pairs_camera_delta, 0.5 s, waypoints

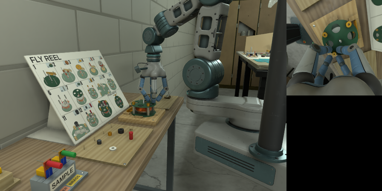R 43 10 934, 0 97 25, -3 -25 97, 24, tips 0 -22 158, 21 0 157, 0 21 157, -21 0 157. Base. Camera 317, -1 -97 -25

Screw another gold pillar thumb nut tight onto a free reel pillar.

position x=+0 y=+0 z=+0 rotation rx=-0.1 ry=-59.2 rz=-15.4 grip=+1 thumb thumb_x=+0 thumb_y=+0 thumb_z=+0 index index_x=+1 index_y=+0 index_z=+0 middle middle_x=+0 middle_y=+0 middle_z=+0 ring ring_x=+0 ring_y=+0 ring_z=+0 | base forward=+0 left=+0 turn_left=+0.0
